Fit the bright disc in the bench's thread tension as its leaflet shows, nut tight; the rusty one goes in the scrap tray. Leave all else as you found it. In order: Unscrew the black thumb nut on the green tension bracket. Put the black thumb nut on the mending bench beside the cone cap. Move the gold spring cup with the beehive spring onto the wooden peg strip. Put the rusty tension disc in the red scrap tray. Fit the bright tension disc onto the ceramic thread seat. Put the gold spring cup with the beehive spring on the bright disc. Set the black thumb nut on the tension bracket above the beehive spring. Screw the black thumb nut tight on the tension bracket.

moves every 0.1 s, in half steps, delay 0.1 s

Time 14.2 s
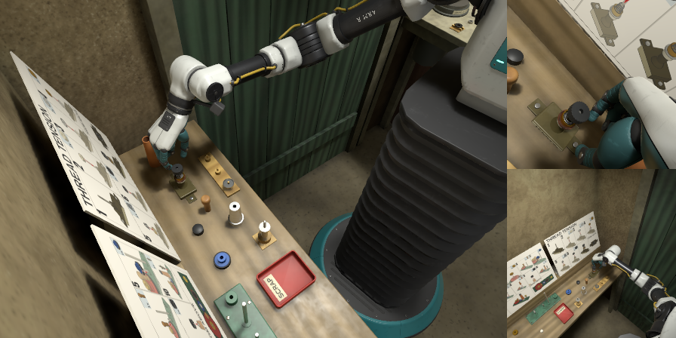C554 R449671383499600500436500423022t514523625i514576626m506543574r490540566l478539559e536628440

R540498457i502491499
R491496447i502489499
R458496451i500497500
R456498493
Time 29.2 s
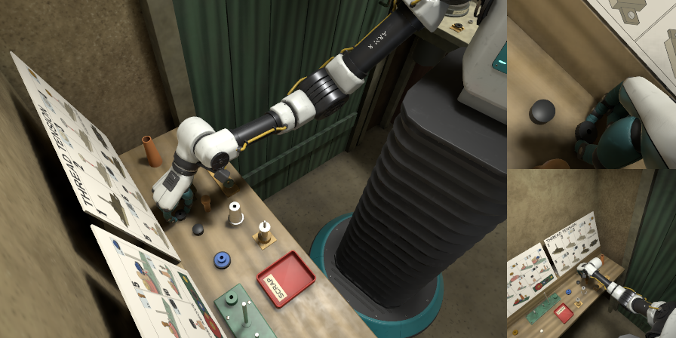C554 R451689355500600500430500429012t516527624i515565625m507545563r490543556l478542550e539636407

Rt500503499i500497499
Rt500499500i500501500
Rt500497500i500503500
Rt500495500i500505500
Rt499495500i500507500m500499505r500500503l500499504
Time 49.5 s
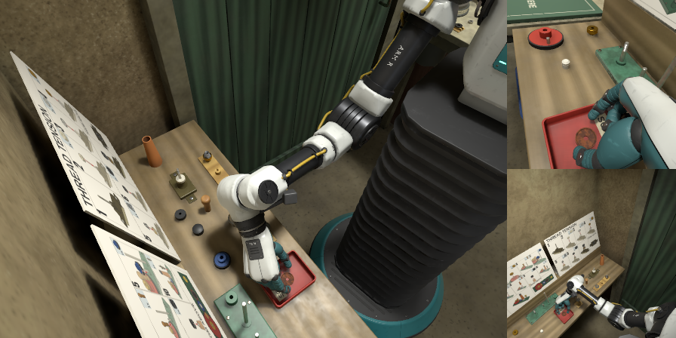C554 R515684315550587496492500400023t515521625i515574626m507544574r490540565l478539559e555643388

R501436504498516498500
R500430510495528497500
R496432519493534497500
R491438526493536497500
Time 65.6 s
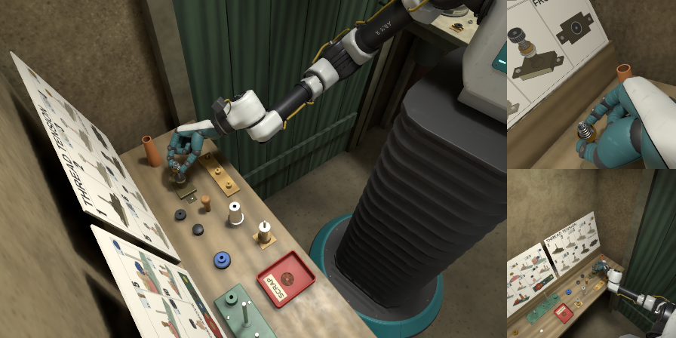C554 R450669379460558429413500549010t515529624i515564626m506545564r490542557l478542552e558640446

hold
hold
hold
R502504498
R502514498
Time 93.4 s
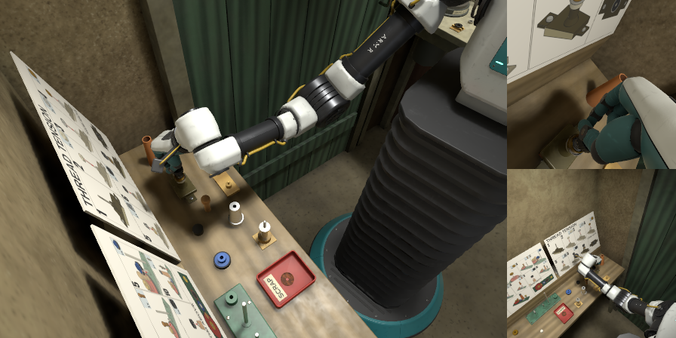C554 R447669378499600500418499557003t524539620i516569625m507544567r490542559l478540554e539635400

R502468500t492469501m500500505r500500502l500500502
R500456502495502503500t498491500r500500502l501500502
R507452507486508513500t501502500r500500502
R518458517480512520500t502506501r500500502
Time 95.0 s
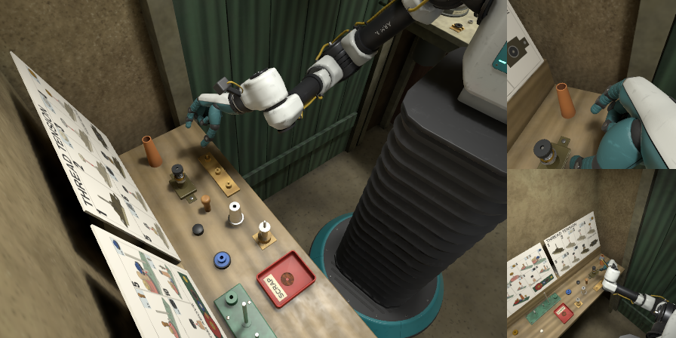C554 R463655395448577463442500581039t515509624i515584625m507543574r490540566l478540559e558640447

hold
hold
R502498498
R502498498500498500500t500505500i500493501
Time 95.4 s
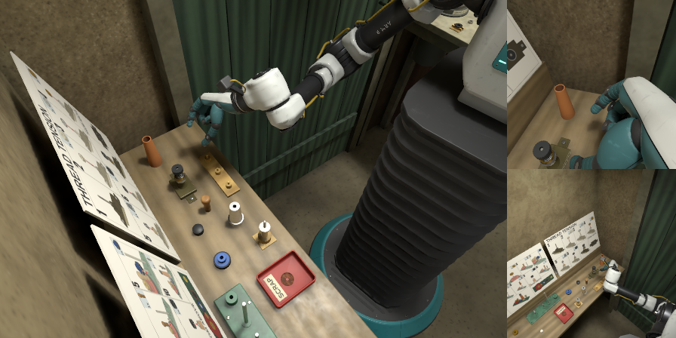C554 R463655394448577463442500582039t515509624i515584625m507543574r490540566l478540559e558640446

R494500491506486499500t500511500i500488501
R487502484514474497500t500511500
R484502481518470496500t500504500
R486502480518468496500t500502500
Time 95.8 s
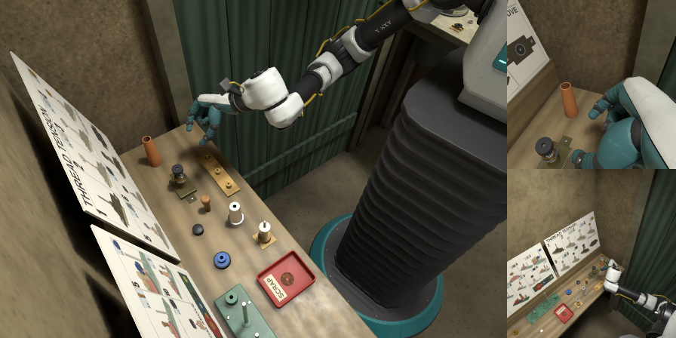C554 R462656393452579462434497575025t515518625i515574626m507543574r490540566l478540559e556639447

R486500482518468496500t500500499i500497499
R487500484518470496500t500507499i501491498m500500498r500500499l501500499
R487500484517470494500t500502500i501500500m499500500r500500501l501499501
R489500484517468494500i500503500
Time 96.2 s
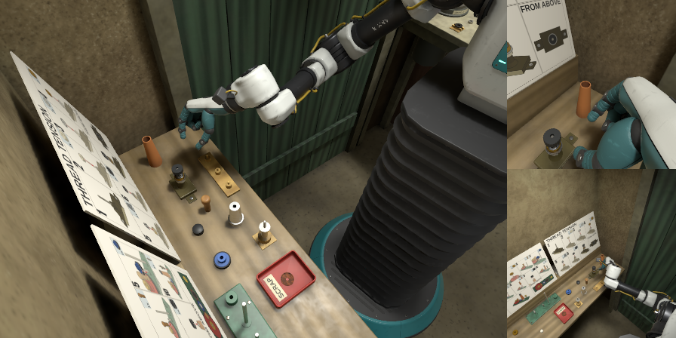C554 R458657389465586463417490555018t515523624i515567625m507543573r490540565l479540559e552636448

R489500484518468496500m500500501r500500501l500500501
R489500484518468496500
R489500484518468496500
R489500484516470497500
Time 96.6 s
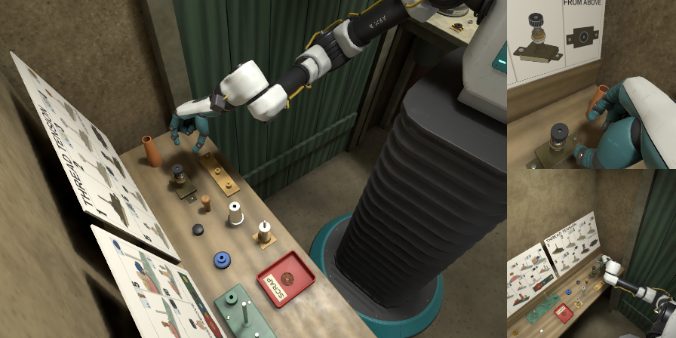C554 R456658386477592468406487532021t515522624i515572625m506543574r490540567l479539560e548634447

R489500484516470497500
R489502484518470496500
R488502482518468496500
R490502482517468494500
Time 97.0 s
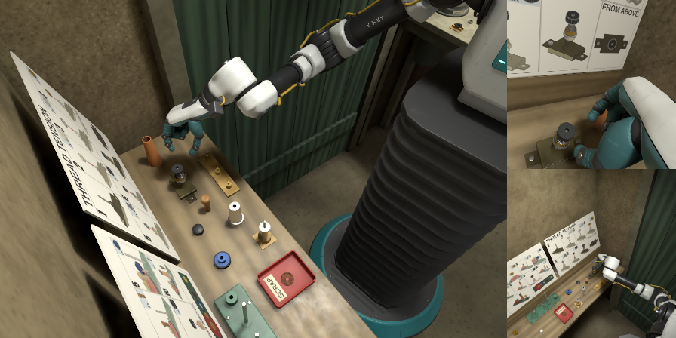C554 R454659384485596475401487511021t515522624i515572625m506543574r490540567l479539560e546634445

R491504484517468494500
R491506485516470497500
R491510485516470497500
R493512487518468496500
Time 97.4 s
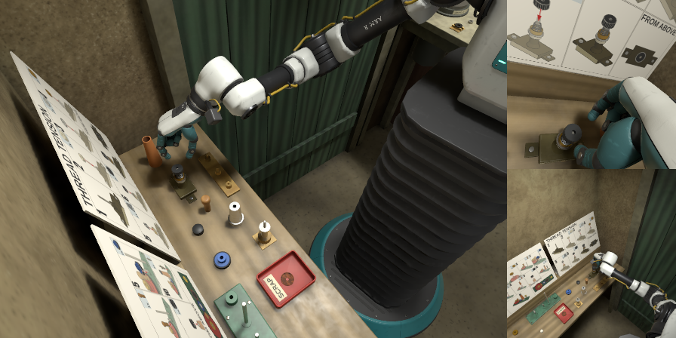C554 R451661380494599486402492483021t515522624i515572625m506543574r490540567l479539560e541633438

R496514489518468496500
R496518491518470496500
R496522493512478498500
R499526494508486498500
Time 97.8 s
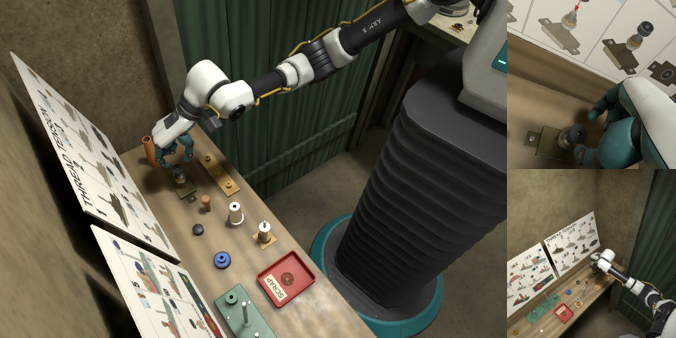C554 R450666378499600498408499460021t515522624i515572625m506543574r490540567l479539560e539634431

R502524498
R502518500
R502510500
hold
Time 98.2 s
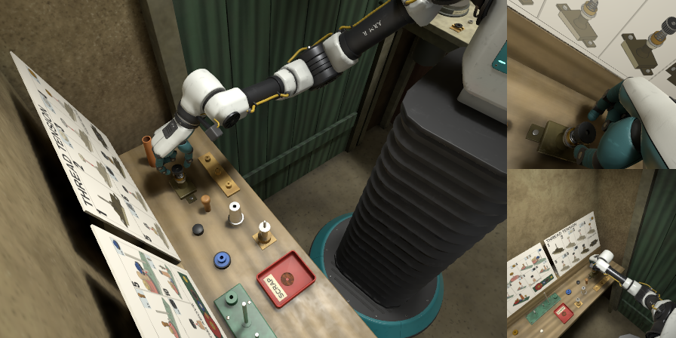C554 R449671378500600500410500457021t515522624i515572625m506543574r490540567l479539560e539635429

hold
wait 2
Rt500505500i500497500
hold
Rt500505500i500496500
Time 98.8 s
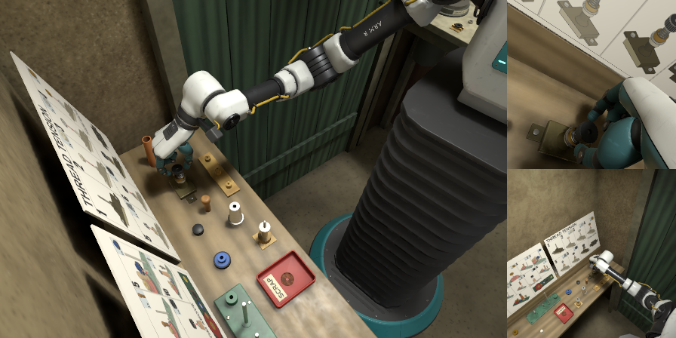C554 R449671378500600500410500457016t515525624i515570625m506543574r490540567l479539560e540635429

Rt500504500i500497500
Rt500499500i500496500
hold
Ri500499500
Rt501511498i501492498m500500499r500500498l500500499
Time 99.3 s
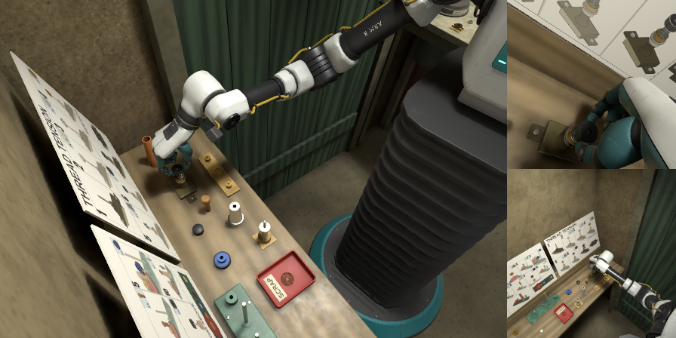C554 R449671378500600500410500457015t515525624i515567625m506543574r490540567l479539560e540635429

Rt502518495i502486496m500500497r500500497l500500497
R504496499t501514497i501489497r500500497l501500497
R504496499500504500500t501513497i501489497m500500497r500500497
R502496500500524500500t501513497i501488497m500500497r500500497l501501498
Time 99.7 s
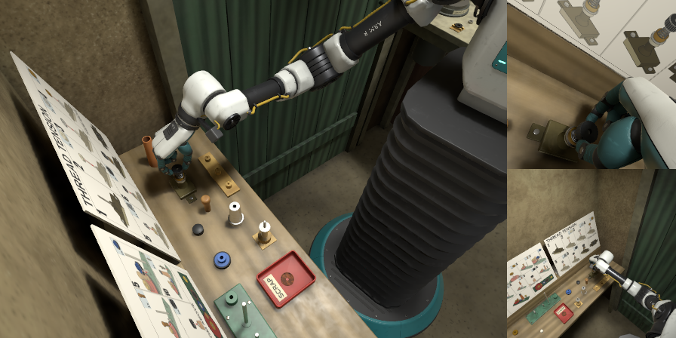C554 R449671378500600500410500457011t515528624i515566625m507543571r490540563l479539557e540635429

R502496500500544500500t502514496i502487496m500500497r500500497l501500498
R502496500500554500500t502516496i502486496m500500497r500500497l500500498
R502496500500556500500t504519494i503483494m500500497r500500497l500500498
R502496500502554502500t506521493i503480493m500500497l500500498
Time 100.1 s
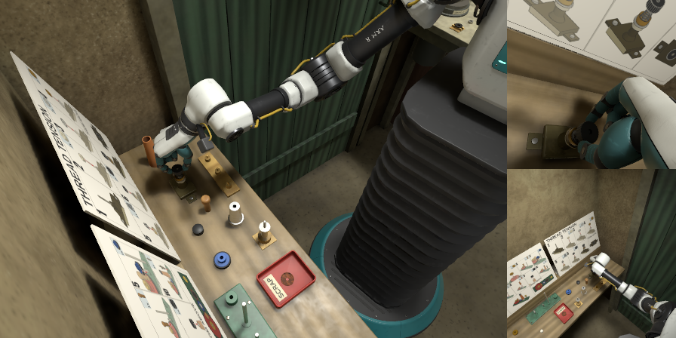C554 R449671378500600499400500493010t511529624i516565625m507543567r490540560l479540554e542638421

R502496500502552502500t508524492i502478492m500500497r500501497l500501498
R502496502500550500500t510526491i502476491m500501498l500501498
R502496502500544500500t512527490m500501498
R504496501502528500500r500501499l500501499
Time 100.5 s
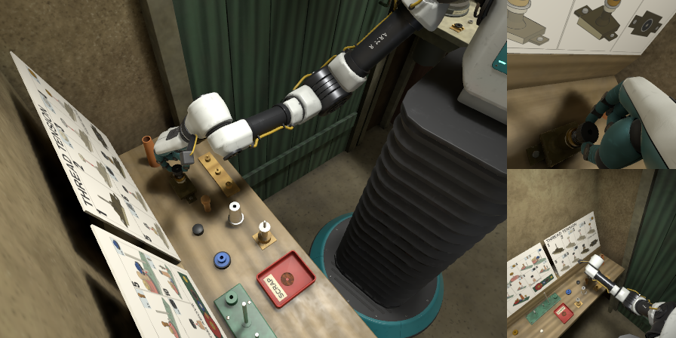C554 R449671378500600499404500528010t507529623i517564624m507544564r490541557l478541552e542639410

R504496501500494500500t515528490m500501499
hold
Rt517527490r499502499
R502496500
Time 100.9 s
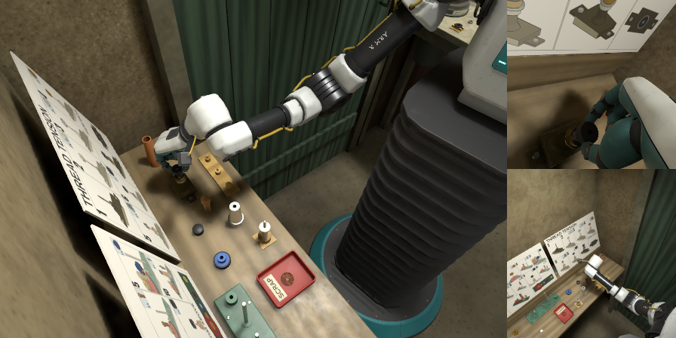C554 R449671378500600499403500525010t508530624i517564625m507545563r490542556l478542551e542639411

hold
Rt513521493i501483494
Rt505507499i500494499
Rt500499500i500501500r500499500
Rt500497500i500503500
Rt501495500i500505500
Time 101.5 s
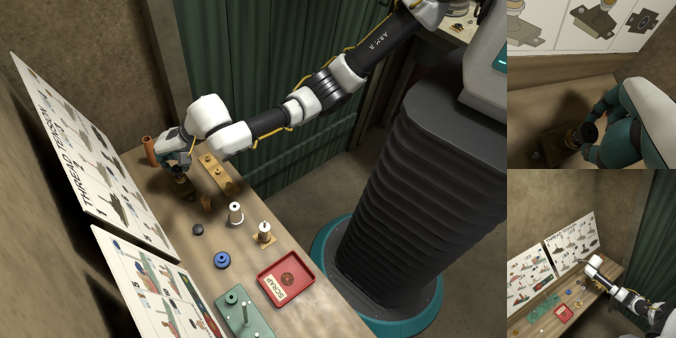C554 R449671378500600499403500525012t507528624i517565625m507545563r490543556l478542551e542639411

Rt505481500i500519500m500499505r500500503l501498502
Rt506481500i499518500m500498507r500499504l501498505
Rt505488500i498511500m500498508r500498507l500499504
Rt503497500m500500506l500499503
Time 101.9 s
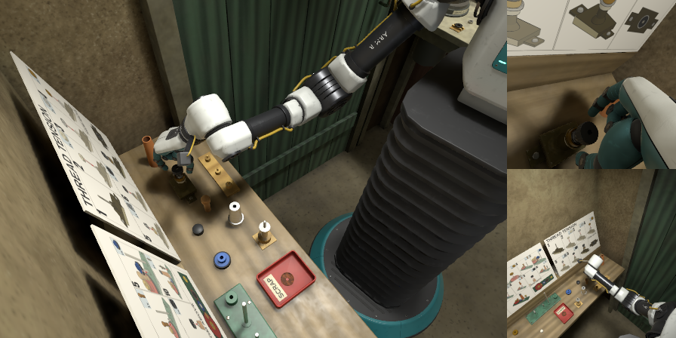C554 R449671378500600499403500526035t511512624i517581625m507544567r490542559l479540553e542639411

Rm500501504r500499505l500500502
Rr500500502
Rm500500501r500500502l501500502
R504492499
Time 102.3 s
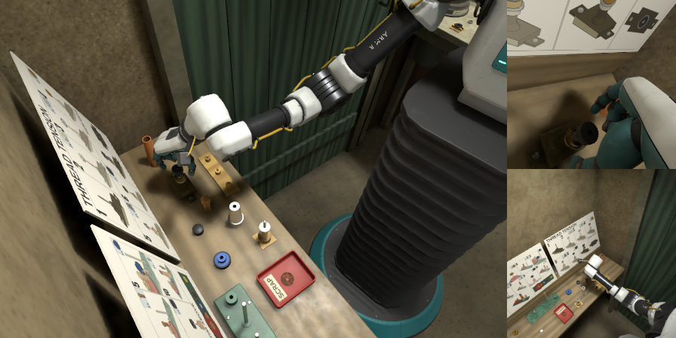C554 R449671378500600499403500526040t514509624i515584625m507544573r490540565l478539557e542639411

R504474499l500500502
R504458501498502502500m500500501
R505452505489510508500l500500501
R510456510482520512500
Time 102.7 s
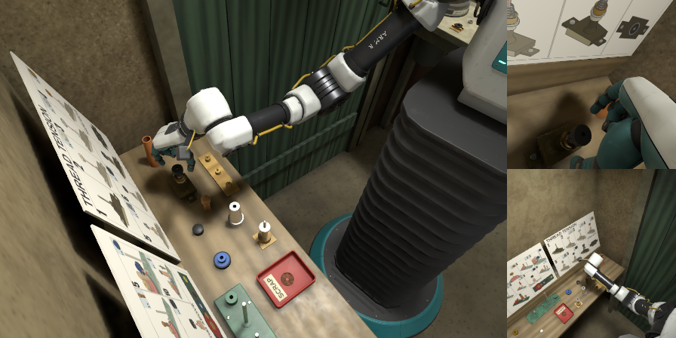C554 R449665378497600496404498529040t514509624i515584625m507544574r490540566l478539559e542639413

R518464517478524515500
R520472520478526515500
R521478522478526515500
R522482520478526515500
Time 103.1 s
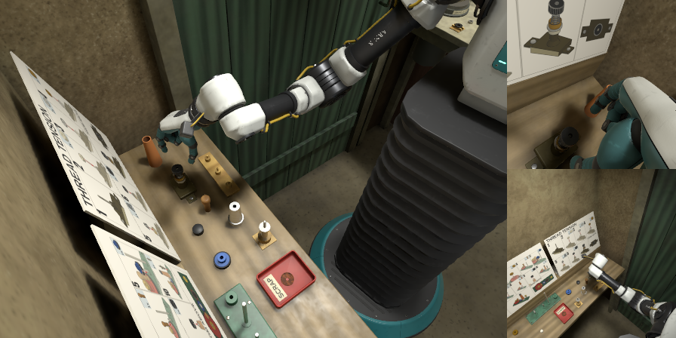C554 R452659382484597482412494547040t514509624i515584625m507544575r490540566l478539559e545640422

R523486522478524515500
R523488522478524515500
R523490524478524515500
R525492524476524515500
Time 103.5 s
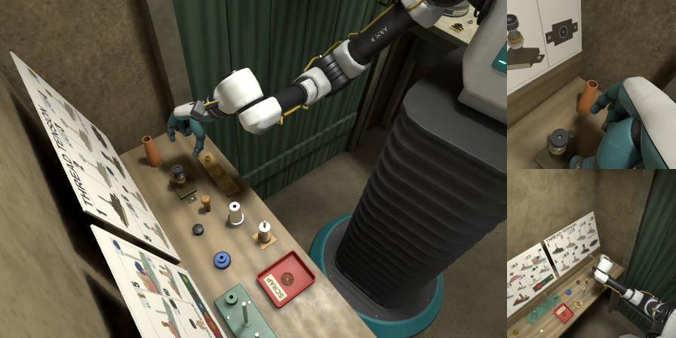C554 R456656386469591471423494563040t514509624i515584625m507544575r490540566l478539559e550641433

R525494524476526515500
R527496525478526515500
R528494527478526515500
R528494527480522514500
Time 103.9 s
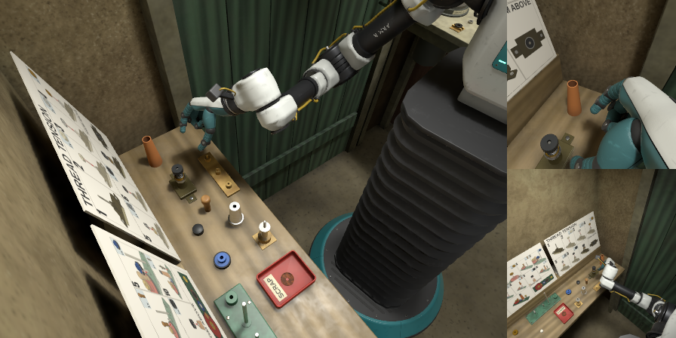C554 R461655392453580464437498578040t514509624i515584625m507544575r490540566l478539559e556641443

R518496517487514509500
R507498505
hold
hold
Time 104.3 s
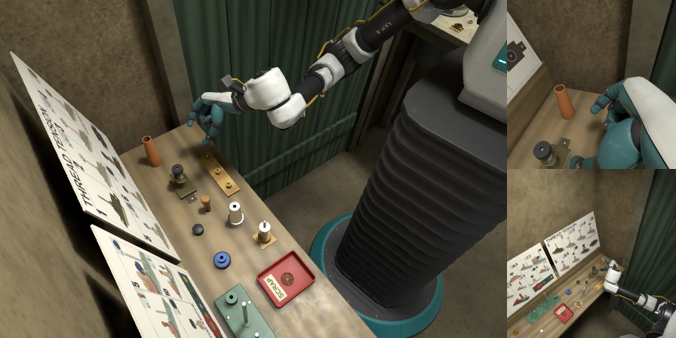C554 R463655394447576462442500582040t514509624i515584625m507544575r490540566l478539559e558640446

hold
hold
R500498498
hold
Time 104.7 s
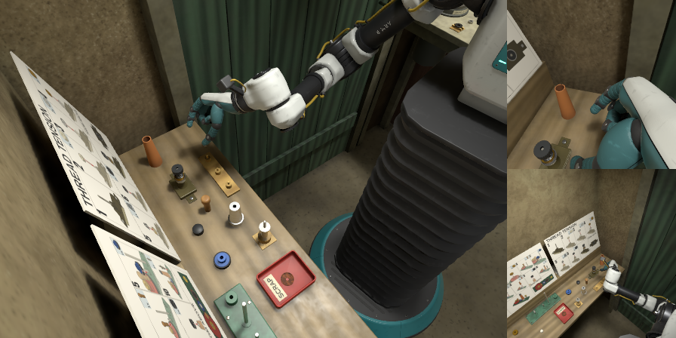C554 R463655394447576463442500582040t514509624i515584625m507544575r490540566l478539559e558640446

hold
hold
R502498498
hold
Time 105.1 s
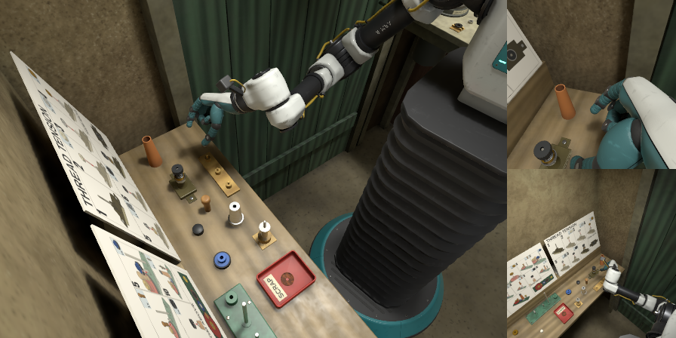C554 R463655394448576463442500582040t514509624i515584625m507544575r490540566l478539559e558640446

done
